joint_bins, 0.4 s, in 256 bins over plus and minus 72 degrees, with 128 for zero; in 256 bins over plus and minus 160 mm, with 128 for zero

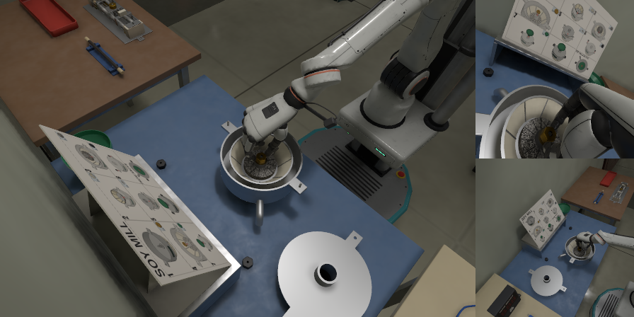R joints 6 2 116 -27 31 20, 624 -75 128, 0 0 -100, 94 -35 0, 12, tips 20 44 176, 22 91 178, 10 63 99, -14 59 88, -31 58 80. Torso joints 344. Base. Camera 1032 284 888, -37 -42 -83, -78 62 4

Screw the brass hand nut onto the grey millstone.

128 128 128 128 128 128 16 114 133 128 142 124 128 128 128 128 128 128 128 128 128 128 128 128 128 128
